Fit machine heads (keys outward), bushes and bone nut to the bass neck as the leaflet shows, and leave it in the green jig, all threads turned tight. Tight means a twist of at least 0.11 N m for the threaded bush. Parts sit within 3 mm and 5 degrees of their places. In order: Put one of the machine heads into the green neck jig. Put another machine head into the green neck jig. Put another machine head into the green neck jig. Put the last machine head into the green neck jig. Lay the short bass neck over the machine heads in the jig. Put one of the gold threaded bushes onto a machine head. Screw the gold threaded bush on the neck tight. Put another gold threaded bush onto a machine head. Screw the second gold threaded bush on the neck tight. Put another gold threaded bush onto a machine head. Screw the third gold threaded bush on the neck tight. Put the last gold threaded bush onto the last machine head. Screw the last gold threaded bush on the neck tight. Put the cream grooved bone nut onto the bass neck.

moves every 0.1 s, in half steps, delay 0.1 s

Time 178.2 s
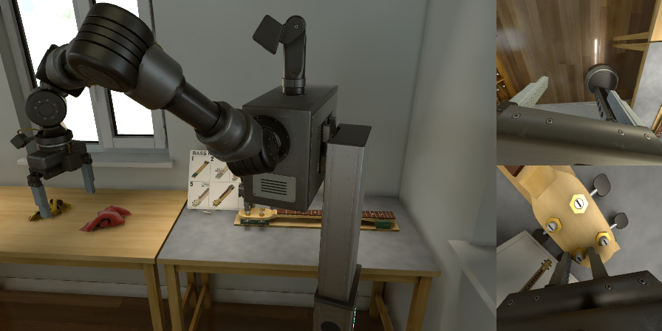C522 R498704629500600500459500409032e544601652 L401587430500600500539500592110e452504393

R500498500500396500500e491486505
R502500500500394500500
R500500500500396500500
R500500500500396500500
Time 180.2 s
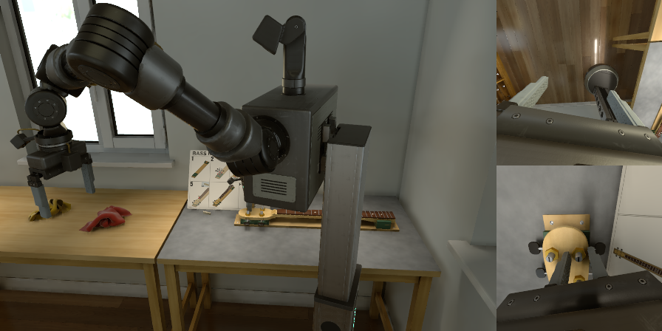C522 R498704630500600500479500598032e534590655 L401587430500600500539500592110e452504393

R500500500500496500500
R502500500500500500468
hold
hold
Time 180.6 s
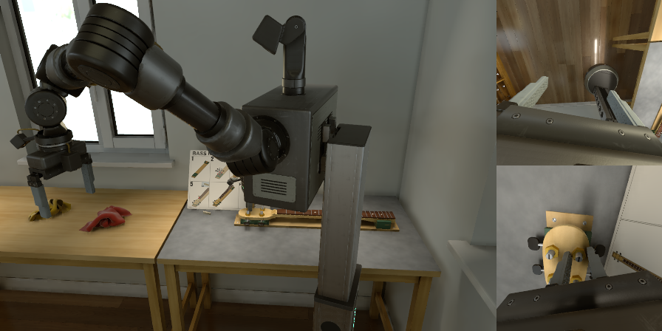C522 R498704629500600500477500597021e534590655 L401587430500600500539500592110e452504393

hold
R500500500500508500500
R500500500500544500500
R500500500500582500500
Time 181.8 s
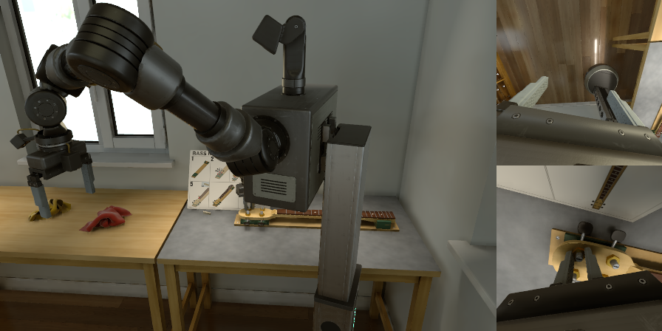C522 R498704629500600500597500526021e539595654 L401587430500600500539500592110e452504393

R500500500500604500500e506506499
R500500500500604500500
R500500500500604500500
R500500500500604500500
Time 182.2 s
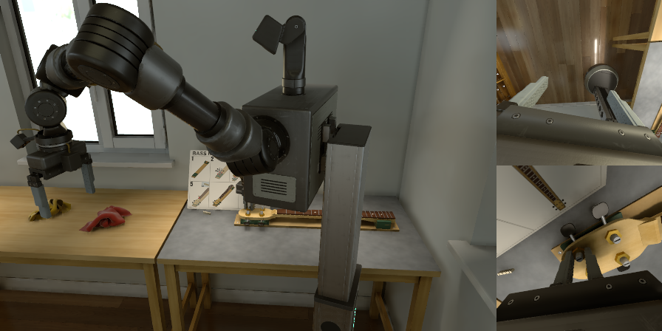C522 R498704629500600500588500453021e541597654 L401587430500600500539500592110e452504393

R500500500500604500500
R500500500500604500500e506506499
R500500500500606500500
R500500500500602500500
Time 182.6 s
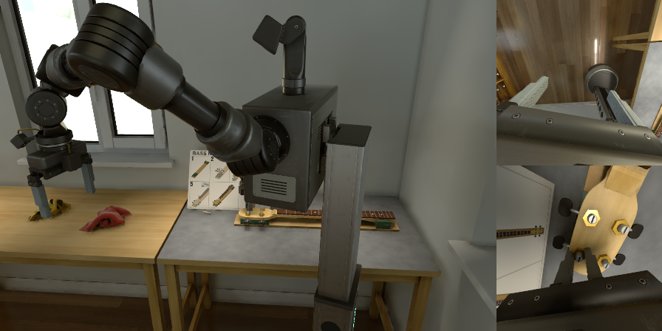C522 R498704629500600500531500405021e543599653 L402587430500600500539500592110e452504393

R500500500498590500500
R500500500498574500500
R500500500500558500500
R500500500500546500500
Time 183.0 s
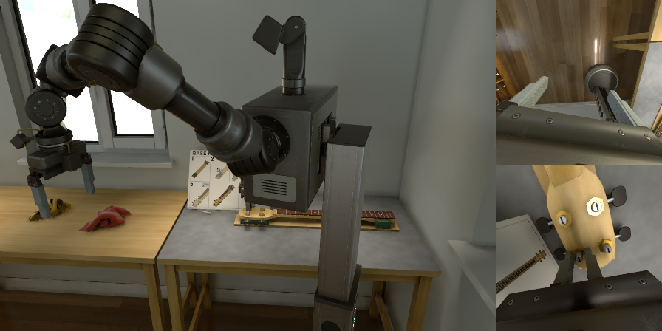C522 R498704629500600500473500404021e544601653 L401587430500600500539500592110e452504393

R500500500500528502500
hold
hold
R500500500500504500512
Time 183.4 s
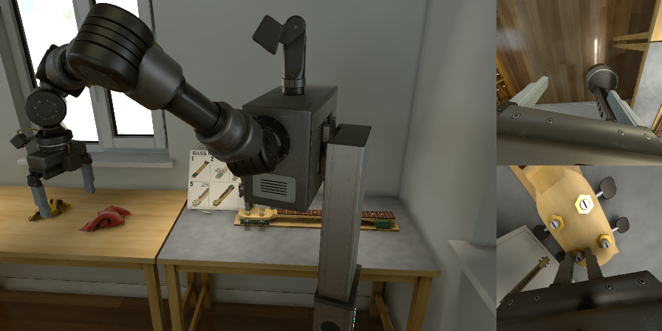C522 R498704629500600500459500409022e545601652 L401587430500600500539500592110e452504393

hold
hold
hold
R500498500
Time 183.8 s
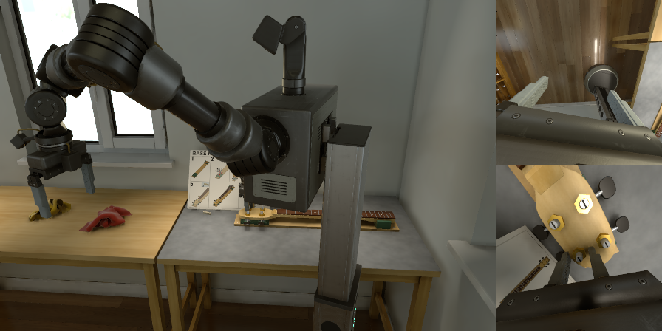C522 R498704629500600500458500409034e545602652 L401587430500600500539500592110e452504393

R502488500
R498474502
R485456504e490474508
R468444507500498500497
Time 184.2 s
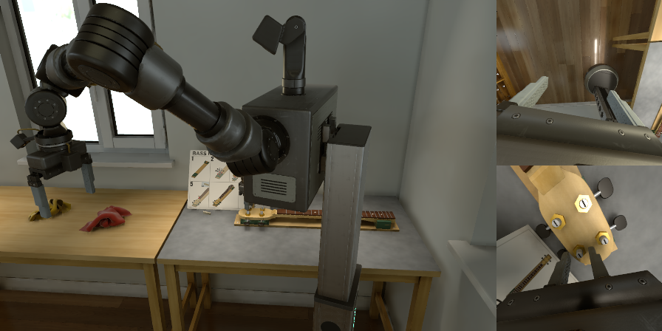C522 R498701630500600500457500410034e545600653 L401587430500600500539500592110e452504393

R443458514
R420482519
R403494524500498498500
R396498525500498498496
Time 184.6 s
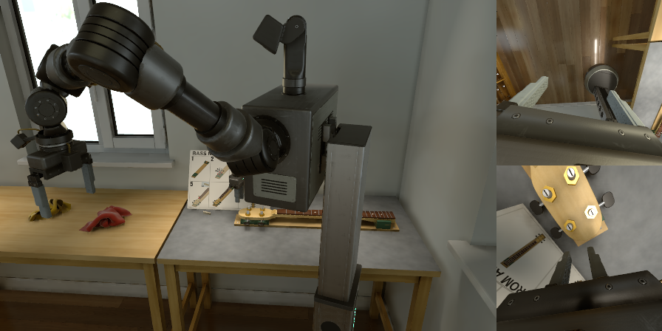C522 R484694633500600500458500409031e537597653 L402587430500600500539500592110e451504393

R396500525500498500500
R396500525e410498468
R398498525502498500500
R403502524502498500497
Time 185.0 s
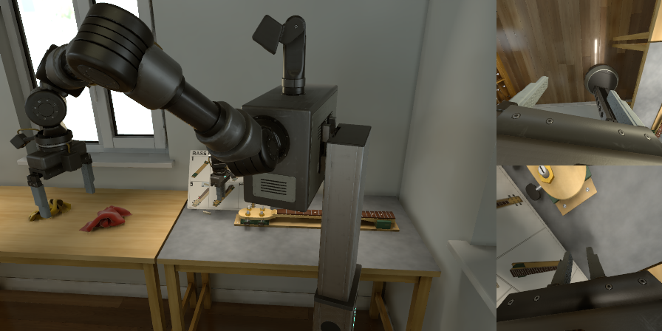C522 R463694638500600499459500409027e519598647 L401587430500600500539500592110e452504393

R420520519500498500500
R438542516
R466560510
R489566504
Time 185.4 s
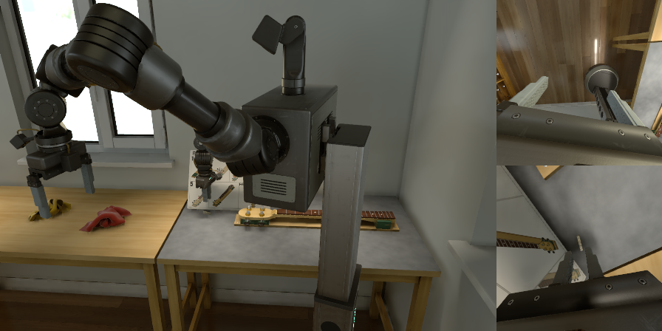C522 R447699642501600499460499408024e501600636 L401587430500600500539500592110e452504393

R502556500
R504538501
R502520502
R500506500
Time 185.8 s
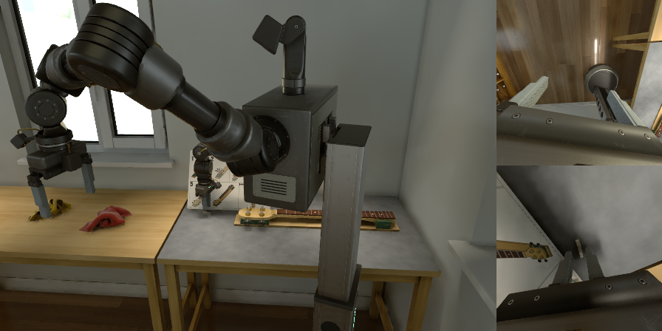C522 R446709642500600499461500408024e495606628 L402587430500600500539500592110e452504393

hold
hold
R500512500502498500500
R500522498
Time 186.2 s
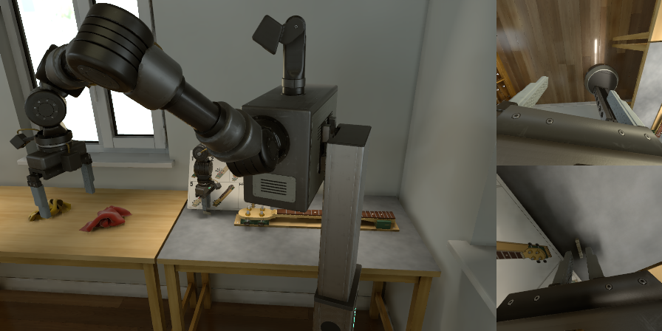C522 R446710642500600500461500408024e495607627 L401587430500600500539500592110e452504393

R501528496500498500500
R500524500
R500516502
hold
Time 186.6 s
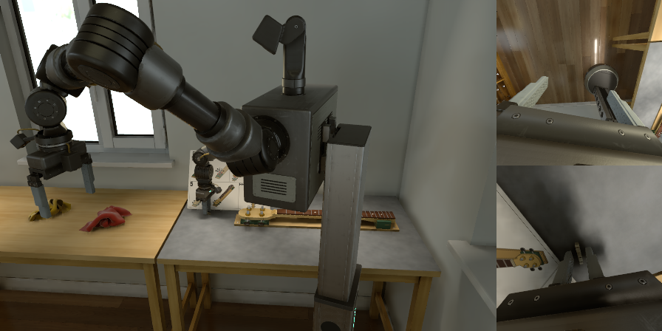C522 R446715642500600500462500408024e492610622 L401587430500600500539500592110e452504393

hold
R500500498500500500476
hold
hold
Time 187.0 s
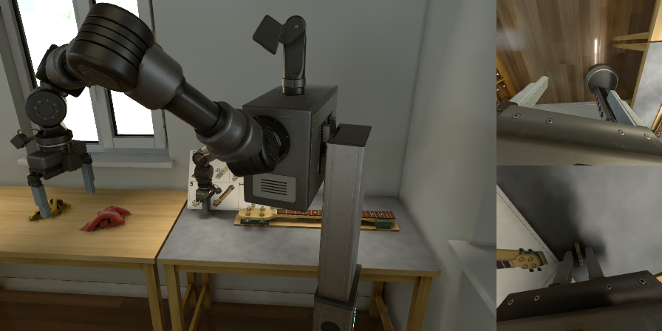C522 R446715642500600500462500408024e492610621 L402587430500600500539500592110e452504393

hold
hold
hold
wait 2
R500488500
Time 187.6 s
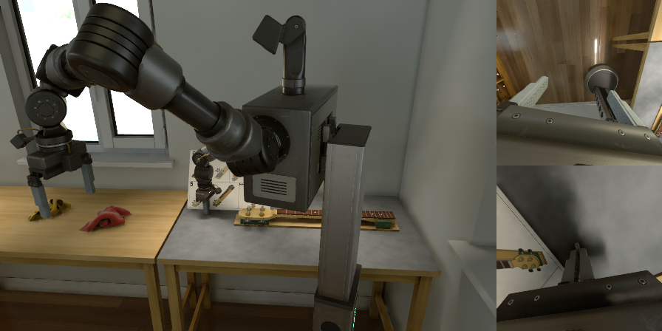C522 R446715642500600500462500408005e491611621 L401587430500600500539500592110e452504393

R500472500
R500448502
R504430501500498500500
R513418498500492500500
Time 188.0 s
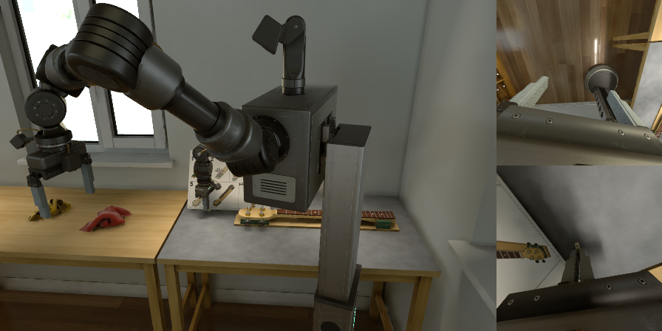C522 R446708642500600501462500408005e495607627 L401587430500600500539500592110e452504393

R527418495498482500500e550448565
R555442485498466500500e564458564
R581466479498450500500
R598488474498440500500
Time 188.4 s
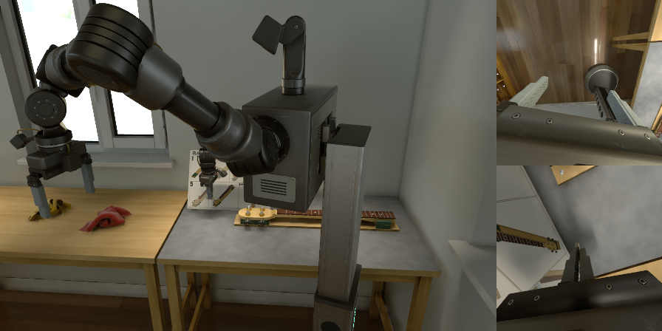C522 R454694640500600501479501402005e506598641 L401587430500600500539500592110e452504393

R604498475498436498500
R604502473500436498500
R602502473500436500500
R604502471498434500500
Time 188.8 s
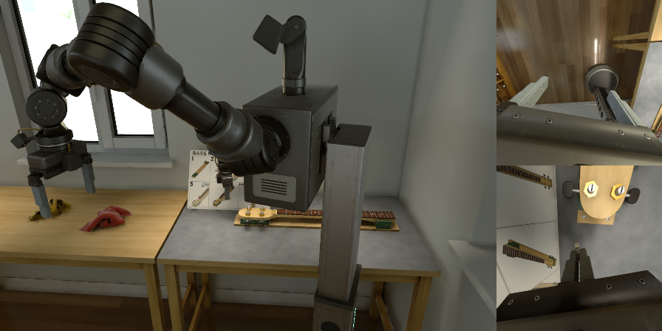C522 R478693634499600501531501405005e528594652 L402587430500600500539500592110e452504393

R604502471498434498500e573482523
R604500473500434500500e570480518
R602500473500436500500
R604500473498436500500
